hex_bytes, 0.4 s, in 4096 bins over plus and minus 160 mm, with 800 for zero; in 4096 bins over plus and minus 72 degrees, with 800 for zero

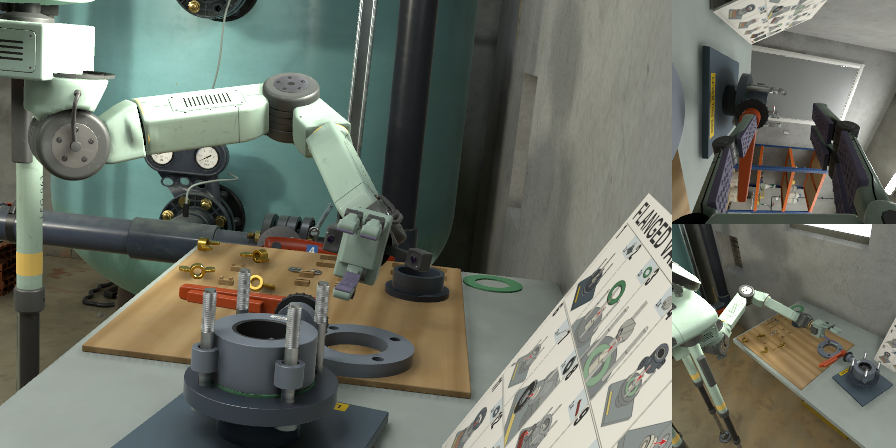R 38 242 983, -15 -8 -99, 16 -99 5, 60. Base. Camera 376, 2 20 98, 100 -8 0

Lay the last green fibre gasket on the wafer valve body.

A22B8C46F611A0267C1BE800800800
